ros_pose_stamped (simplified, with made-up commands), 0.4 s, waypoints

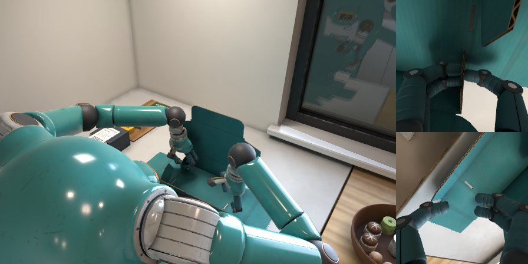R 414 -145 90, 23 20 -95, 67 68 30, 37, tips 0 -28 129, 12 27 131, -12 26 131. L 524 105 30, 14 -6 -99, -4 100 -7, 0, tips 0 10 128, 12 -5 129, -12 -5 129. Base. Camera -271 -451 847, 70 44 -56, 53 -85 1
right_pose: {position: {x: 0.4139, y: -0.1449, z: 0.0898}, orientation: {x: 0.376, y: 0.914, z: 0.136, w: 0.070}}
right_gripper: {position: 0.0371}
right_thumb: {thumb_x: 0.0000, thumb_y: -0.0278, thumb_z: 0.1292}
right_index: {index_x: 0.0115, index_y: 0.0266, index_z: 0.1306}
right_middle: {middle_x: -0.0115, middle_y: 0.0263, middle_z: 0.1306}
left_pose: {position: {x: 0.5244, y: 0.1049, z: 0.0297}, orientation: {x: -0.025, y: 0.997, z: -0.033, w: 0.068}}
left_gripper: {position: 0.0000}
left_thumb: {thumb_x: 0.0000, thumb_y: 0.0099, thumb_z: 0.1282}
left_index: {index_x: 0.0115, index_y: -0.0054, index_z: 0.1295}
left_middle: {middle_x: -0.0115, middle_y: -0.0051, middle_z: 0.1292}
base: {forward: 0.0000, left: 0.0000, turn_left: 0.000}

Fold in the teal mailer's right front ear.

right_pose: {position: {x: 0.3901, y: -0.1541, z: 0.0648}, orientation: {x: 0.450, y: 0.870, z: 0.176, w: 0.098}}
right_gripper: {position: 0.0372}
right_thumb: {thumb_x: 0.0000, thumb_y: -0.0282, thumb_z: 0.1300}
right_index: {index_x: 0.0115, index_y: 0.0266, index_z: 0.1308}
right_middle: {middle_x: -0.0115, middle_y: 0.0264, middle_z: 0.1305}
left_pose: {position: {x: 0.5224, y: 0.1042, z: 0.0205}, orientation: {x: -0.024, y: 0.998, z: -0.033, w: 0.058}}
left_thumb: {thumb_x: 0.0000, thumb_y: -0.0017, thumb_z: 0.1229}
left_index: {index_x: 0.0115, index_y: 0.0079, index_z: 0.1186}
left_middle: {middle_x: -0.0115, middle_y: 0.0032, middle_z: 0.1260}
base: {forward: 0.0002, left: -0.0006, turn_left: 0.000}
